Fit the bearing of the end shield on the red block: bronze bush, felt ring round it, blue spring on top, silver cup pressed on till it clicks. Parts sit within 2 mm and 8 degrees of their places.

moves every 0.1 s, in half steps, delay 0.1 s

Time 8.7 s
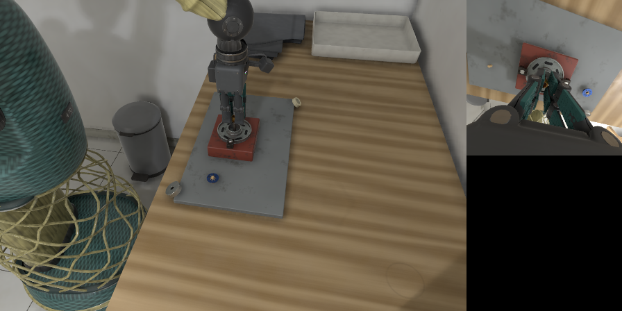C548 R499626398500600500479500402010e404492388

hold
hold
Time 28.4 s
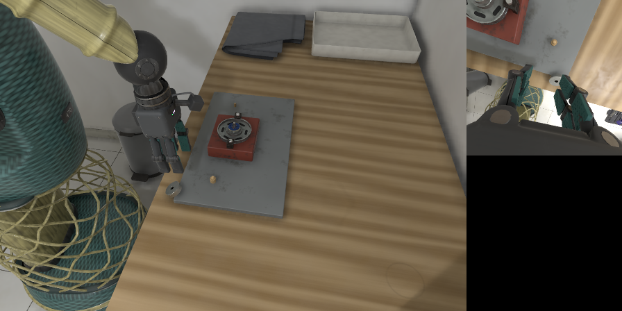C548 R463631366510599498482500402052e381486332

R463544469e503520441
R484534485499500497500e512504496
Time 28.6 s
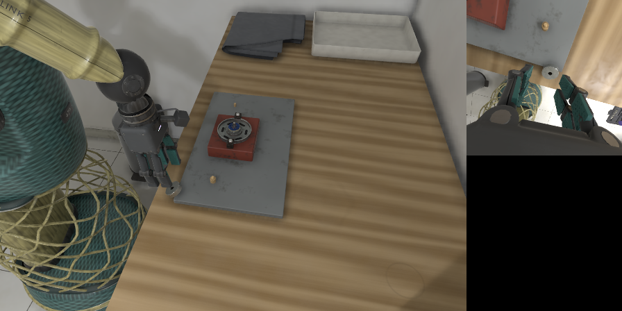C548 R458637362512599498481500402052e382489324

R495516496498500499500
R498504499
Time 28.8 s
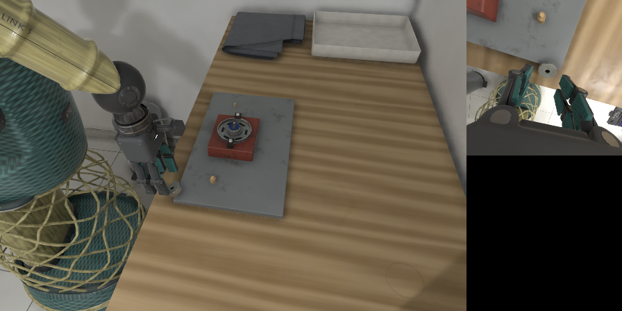C548 R458639362512599498481500402052e383489325

hold
hold
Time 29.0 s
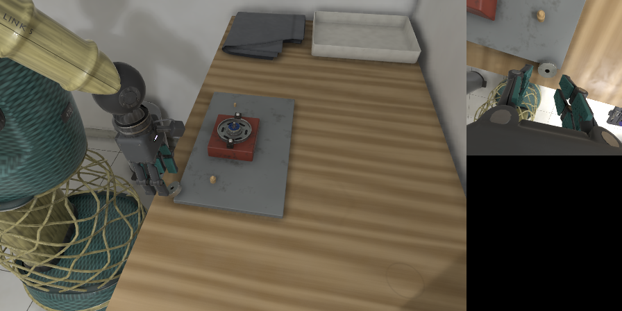C548 R458639361512599498481500402052e383489325

hold
R503508499
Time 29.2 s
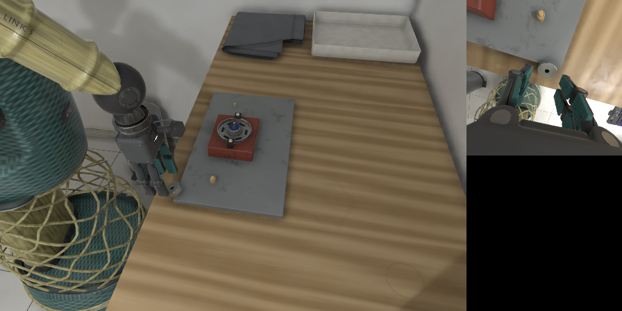C548 R458639362512599498481500402052e383489325

R503516497
R503520499
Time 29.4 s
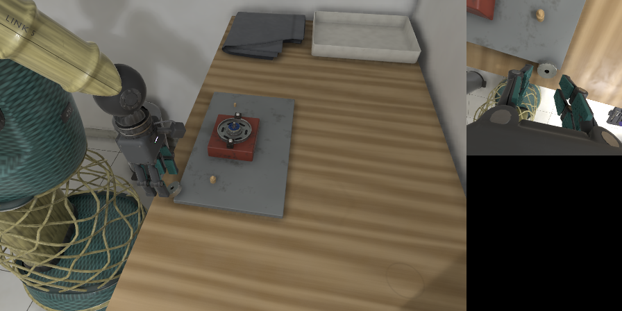C548 R459641361511599498481500402052e385489326

R502516501
R500512500
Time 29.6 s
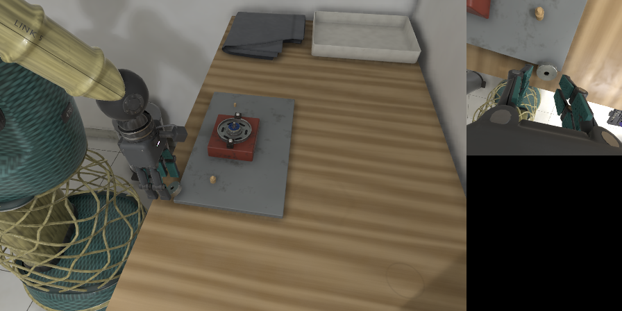C548 R459642361512599498481500402052e387489328

R501508498
R502504501
